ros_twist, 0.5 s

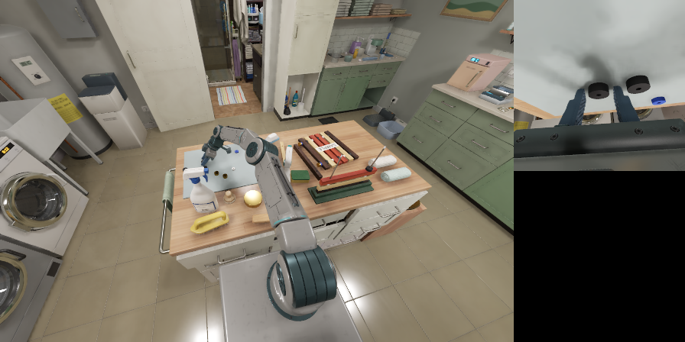R 764 259 24, 6 59 -80, -100 10 0, 39. Base. Head -14 48. Camera 0 131 725, 65 -16 -74, -24 -97 0

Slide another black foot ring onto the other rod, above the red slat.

twist: {linear: {x: 0.000, y: -0.001, z: 0.036}, angular: {x: 0.00, y: 0.00, z: -0.01}}
gripper: {position: 0.018}
cmd_vel: {linear: {x: 0.000, y: 0.000}, angular: {z: 0.000}}
head: {pan: 0.00, tilt: 0.00}
